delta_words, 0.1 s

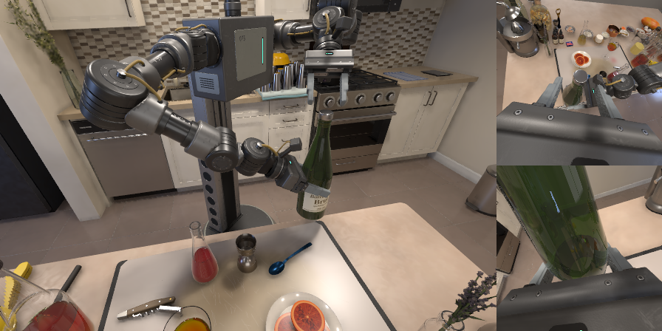R 180 386 498, 88 47 9, 10 0 -100, 81. L 178 165 532, -13 65 -75, -98 0 18, 62. Camera 535, -2 55 84, 100 3 0

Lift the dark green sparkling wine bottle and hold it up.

R left 1 up 3 tipaway 0 close 10 L left 4 down 15 near 19 tipaway 0
